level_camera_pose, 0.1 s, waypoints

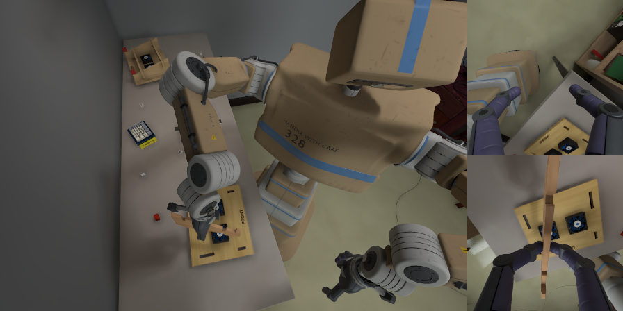R -53 639 154, 0 100 0, 18 0 98, 3, tips 0 -9 145, 0 10 146. L 310 679 27, 0 100 0, -59 0 -81, 74, tips 0 46 146, 0 -45 147. Base. Camera 841, 4 85 52, 100 -4 0
R487660288500600500518500598003t500500500i500500500 L578670257500600500441500419074t500500500i500500500 B500500500

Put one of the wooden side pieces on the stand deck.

R488661287500600500518500598000t500519489i500470483 L578670256500600500440500420076t500501500i500499500 B500500501
